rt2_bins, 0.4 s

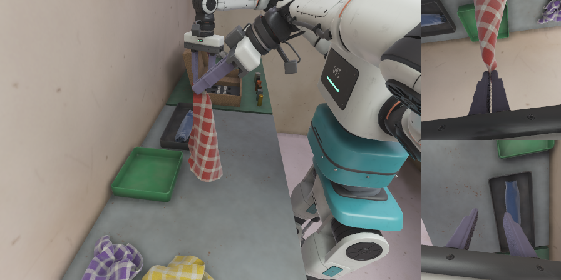R 518 -212 283, 0 0 -100, 95 -31 0, 50. L 487 92 395, 70 -15 -70, 9 99 -13, 4. Base. Camera 409 623 624, 7 -81 -58, -99 -11 4

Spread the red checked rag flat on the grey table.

0 128 128 128 128 128 128 155 128 128 128 128 128 128 244 128 128 128
